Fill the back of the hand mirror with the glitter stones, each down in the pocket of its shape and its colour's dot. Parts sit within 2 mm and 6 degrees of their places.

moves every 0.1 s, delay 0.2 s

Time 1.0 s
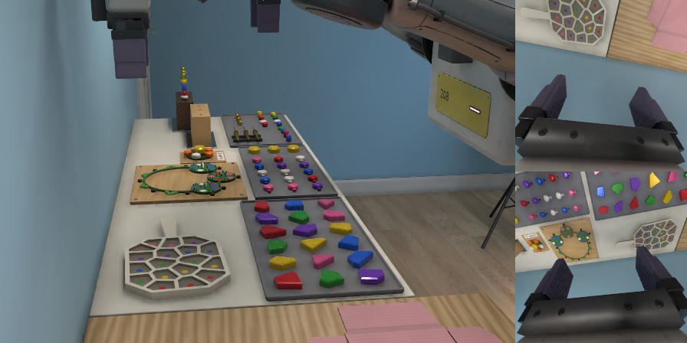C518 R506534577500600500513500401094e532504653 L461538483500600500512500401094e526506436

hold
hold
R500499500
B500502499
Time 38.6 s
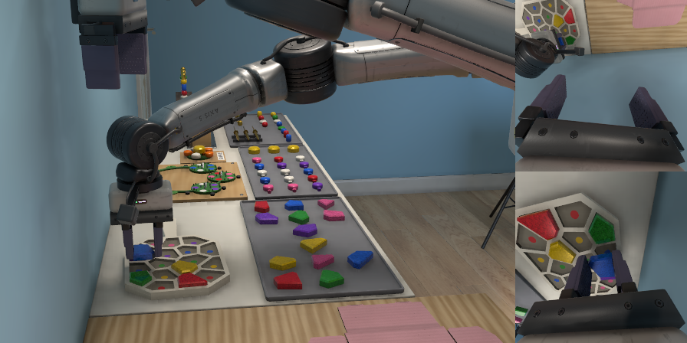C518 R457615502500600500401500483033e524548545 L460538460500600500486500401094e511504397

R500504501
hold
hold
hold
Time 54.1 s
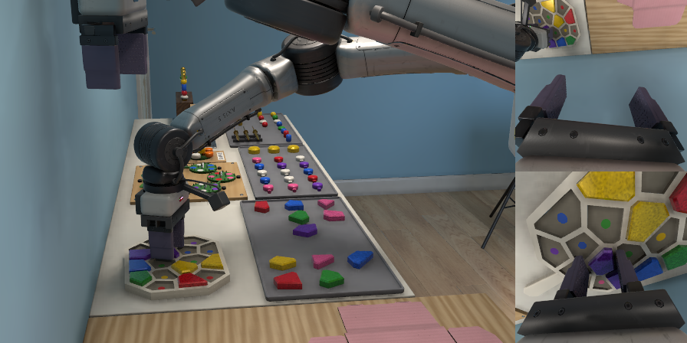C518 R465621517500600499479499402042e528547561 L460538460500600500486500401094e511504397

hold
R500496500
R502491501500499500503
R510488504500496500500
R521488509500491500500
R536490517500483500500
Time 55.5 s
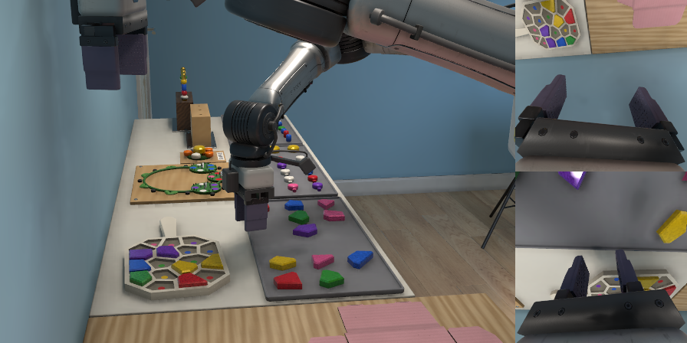C518 R500615532499600499533500406041e549537594 L460538460500600500486500401094e511505397

R536508516500483500500
R520507509501490500500
R507506504
R501504500
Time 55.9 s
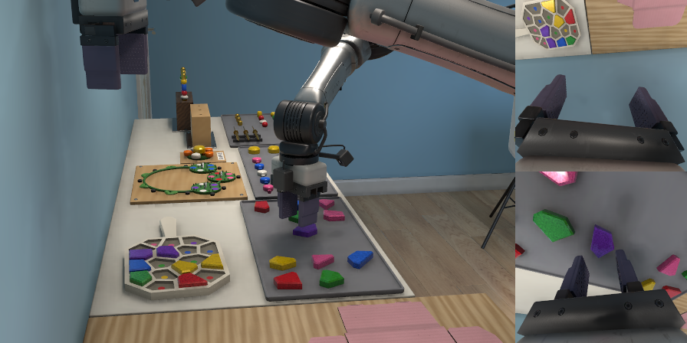C518 R523617542499600499566500424041e563537605 L460538460500600500486500401094e511505397

R500503500
hold
hold
hold
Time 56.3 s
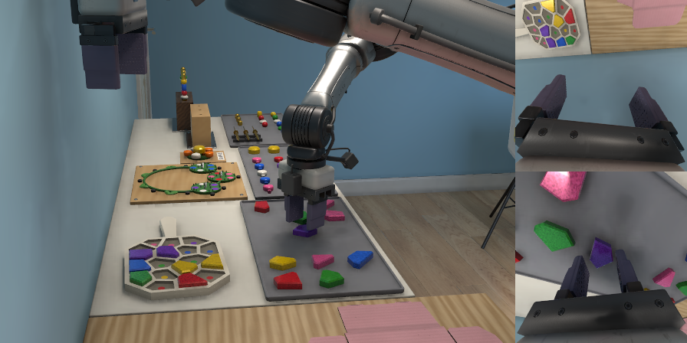C518 R525619543499600500568501427041e564538606 L460538460500600500486500401094e511505397

hold
R500505500499500500500
R500510501499499500500
R501509501
R500505500500500500486
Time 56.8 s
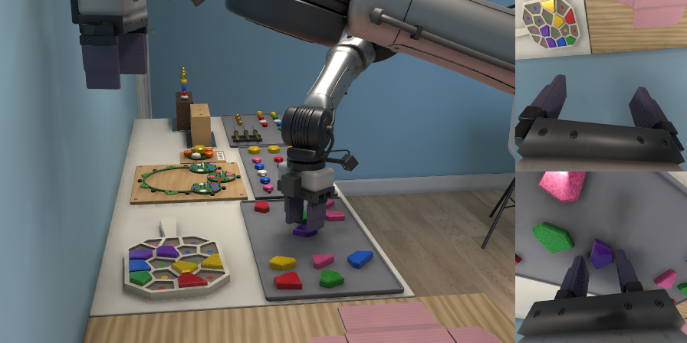C518 R524620543500600500568500427041e564539606 L460538460500600500486500401094e511505397

hold
R500501500500501500500
hold
hold
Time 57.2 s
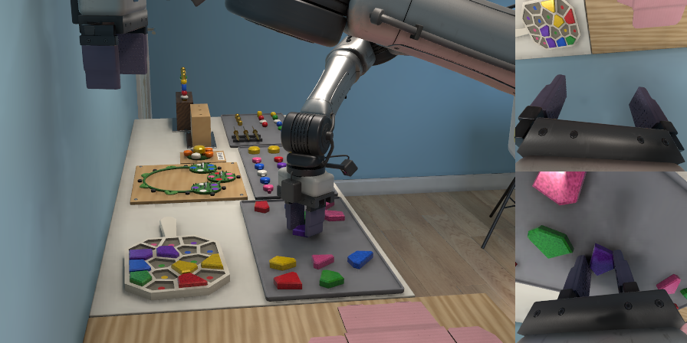C518 R524623543500600500568500427034e563540606 L460538460500600500486500401094e511505397

hold
R500500500500500500492
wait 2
R500493500e500494500
R498486499500501500500e500491500
R489482497500505500500e495489497
R478482494500511500500
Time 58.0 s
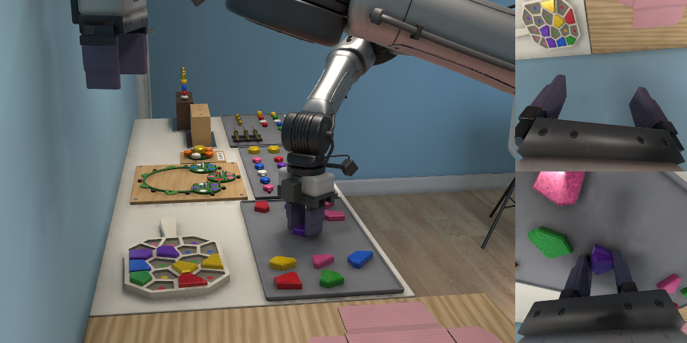C518 R525622543500600500568500426033e563539606 L460538460500600500486500401094e511505397

R462485490500519500500
R448488486500526500500
R441494484500529500500
R440498484500530500500
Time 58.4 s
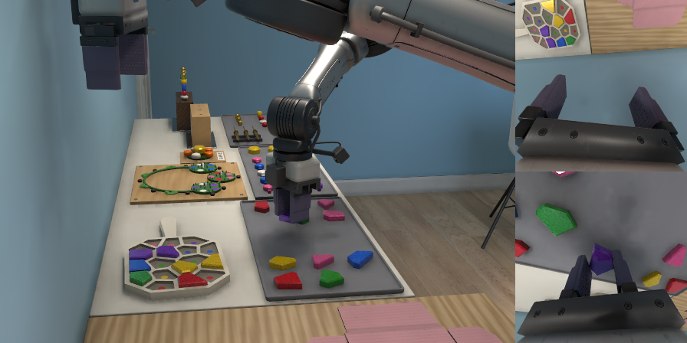C518 R516615541500600500555500417033e559536603 L461538460500600500486500401094e511505397

R441502484500530500500e466504464
R443504485500529501500 Le501498500
R450506487501525501500
R462507490501519501500
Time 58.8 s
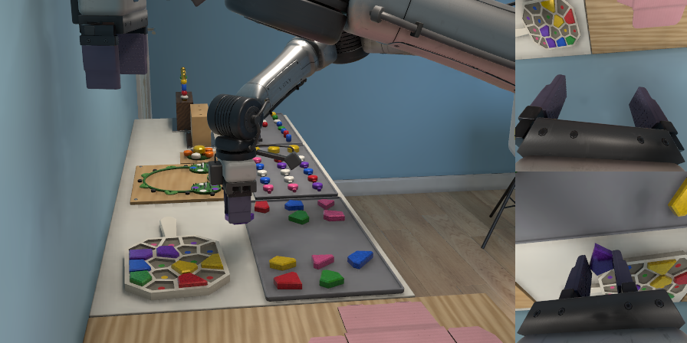C518 R491613534501600499515499401033e544537589 L460538460500600500486500401094e511505397

R479509495500511500500
R492507499
R498506501
R500503500500500501500
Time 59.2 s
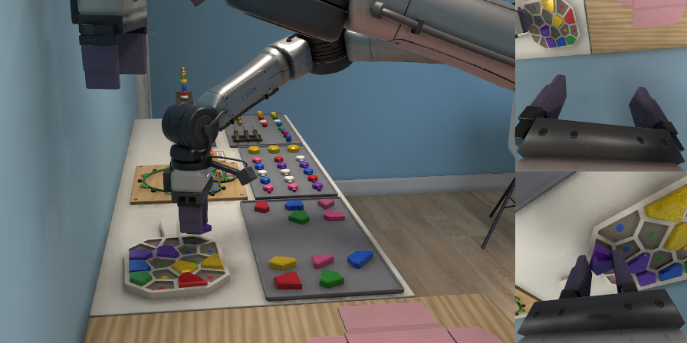C518 R474616530500600500486500401033e535541576 L460538460500600500486500401094e511504397

hold
hold
R500500501
hold
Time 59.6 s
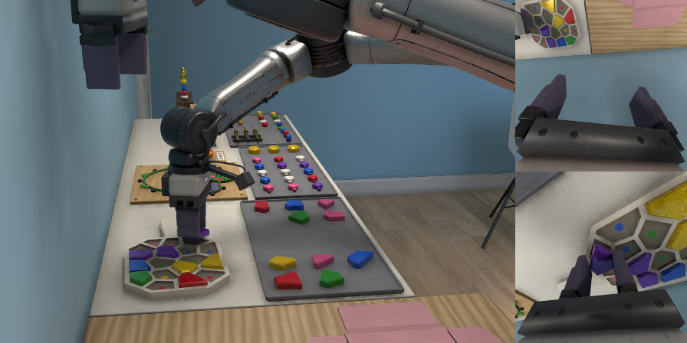C518 R474617530500600500486500401033e535542576 L460538460500600500486500401094e511504397

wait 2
R499504500501500499500
R499508500
R499508500501500500500
R500506500
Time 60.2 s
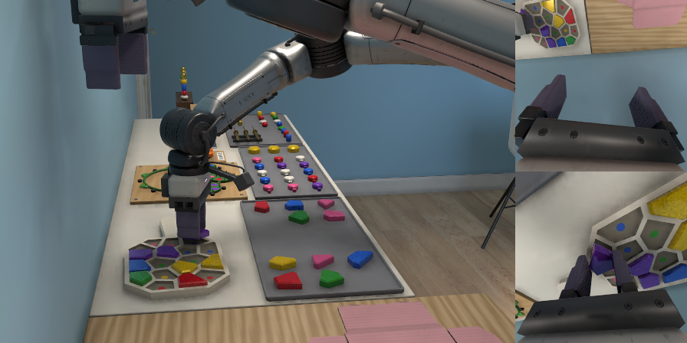C518 R474619530500600501486501401033e535542576 L460538460500600500486500401094e511504397

R500505500
R500504499500500500510
R500502499500500500505
R500501500
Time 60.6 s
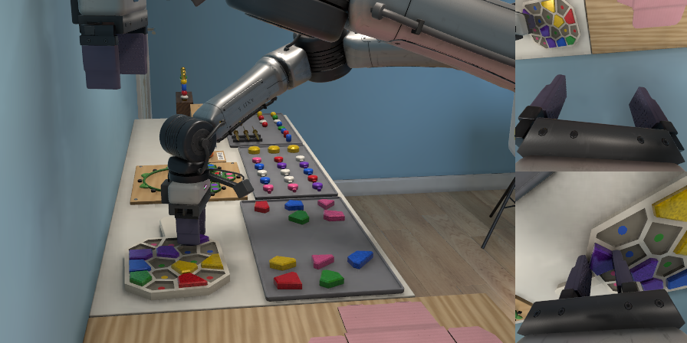C518 R474621530500600501486501401033e534543575 L460538460500600500486500401094e511504397

hold
hold
hold
hold
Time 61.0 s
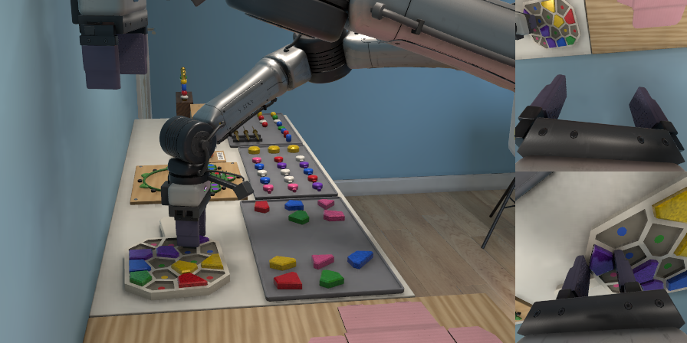C518 R474622530500600501486501401038e534544575 L460538460500600500486500401094e511504397

hold
R500495500
R502491501500501500497
R509487507500504500500
R519487515500508500500
R533489526500514500500
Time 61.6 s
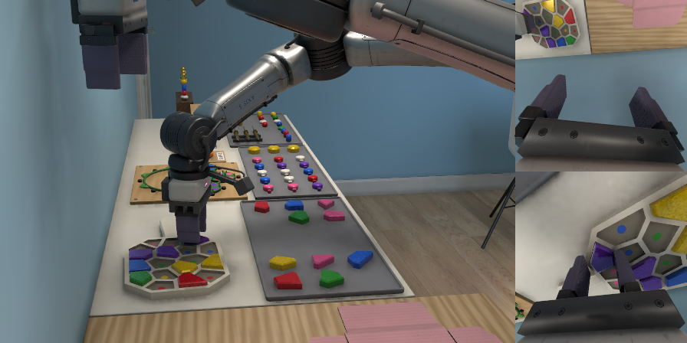C518 R474619530500600501484501401038e534543575 L460538460500600500486500401094e511504397

R544493533500519500500
R550497537499521500500
R551500538499521499500
R551501538500522499500
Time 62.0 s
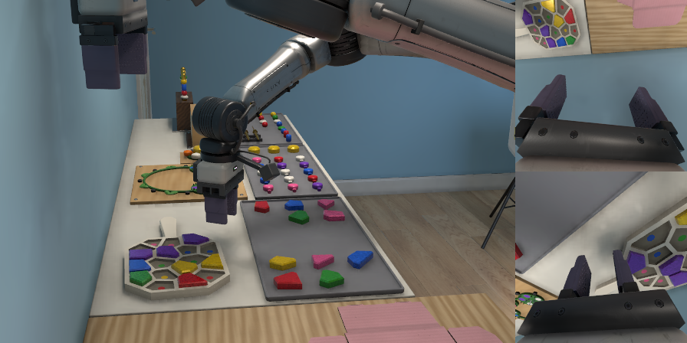C518 R489615542499600501463501407035e544538589 L460538460500600500486500401094e511504397

R551500539500522500500
R551500539500522500500
R551501538500522500500
R551503538500522499500e559499527
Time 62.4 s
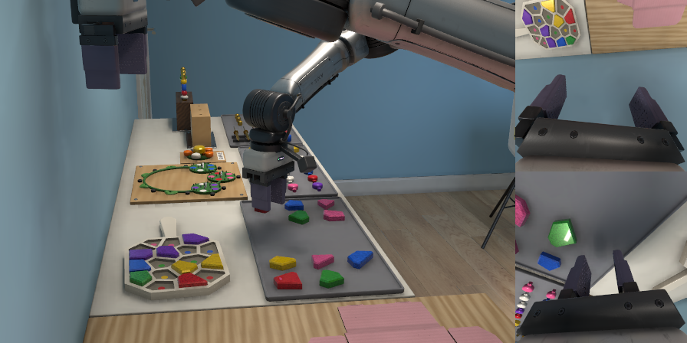C518 R508615556499600501439500421035e564537606 L460538460500600500486500401094e511504397

R550505537499521499500
R542506531499518500500
R532508523500514500500
R517507513500508500500
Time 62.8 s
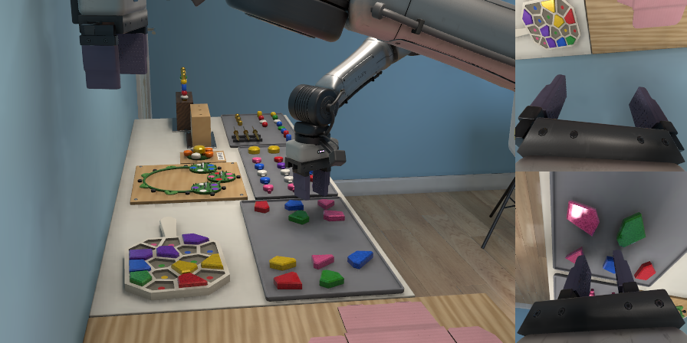C518 R532616574500600500415500447035e589537618 L460538460500600500486500401094e511504397

R506506505
R500504501
hold
R500501500
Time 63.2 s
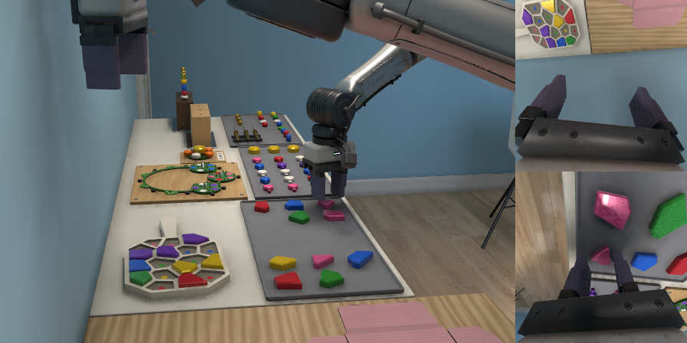C518 R539619578499600499410499456035e601539620 L460538460500600500486500401094e511504397

hold
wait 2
R500505500
R501510500
R501509500
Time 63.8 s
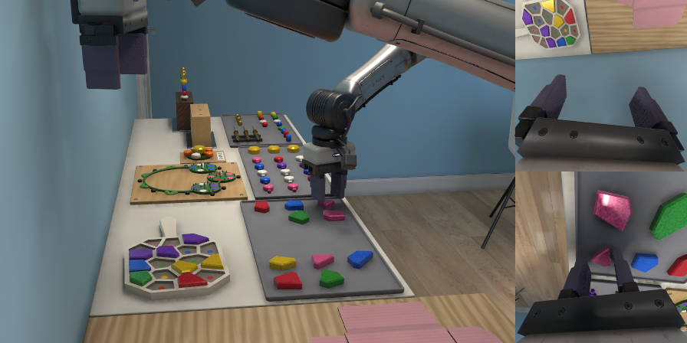C518 R539620578499600500410499456035e600539620 L460538460500600500486500401094e511504397

R500505500500500499487
R500502501500501500500
R500501500500501500500
hold
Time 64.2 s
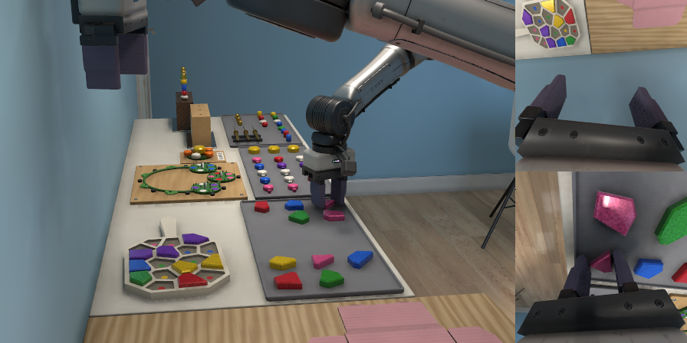C518 R539623578500600500410500456035e599540620 L460538460500600500486500401094e511504397

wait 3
R500500500500500500492
hold
hold
R500493500
R498486499
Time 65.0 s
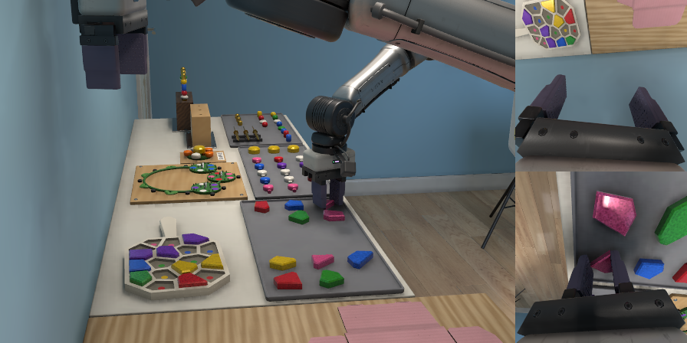C518 R539623578500600500410500457029e599540620 L460538460500600500486500401094e511504397

R490481494500498500500
R479481488500496500500
R464484479500494500500e460492491
R453489471500492500500e445492484
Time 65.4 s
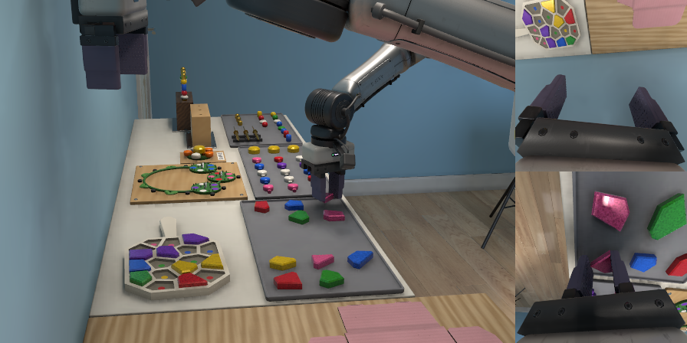C518 R538619578500600500410500456029e599539620 L460538460500600500486500401094e511504397

R446494467500491500500e439495478
R446498466500490500500e440498473
R446500466500490501500e443499470
R445500466500490501500
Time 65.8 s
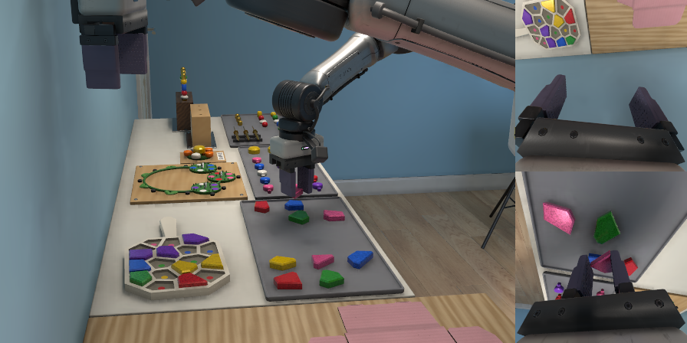C518 R519613567500600500416500446029e578536614 L460538460500600500486500401094e511504397

R445500466500490501500
R445499466500490501500
R446500467500491500500
R446500467500491500500
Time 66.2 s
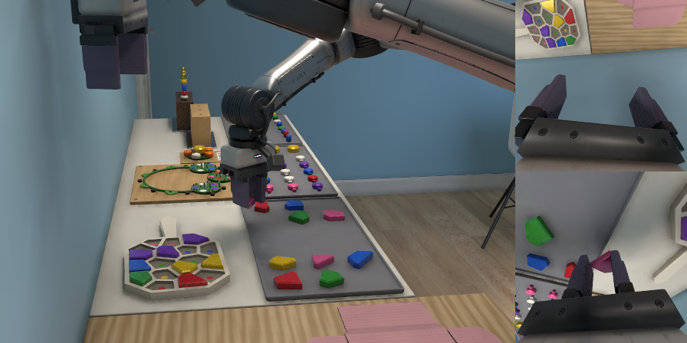C518 R499613554500600500423500436029e555536600 L460538460500600500486500401094e511504397

R446502467500490501500
R448505468500490501500
R455507473500492501500
R466508479501494501500
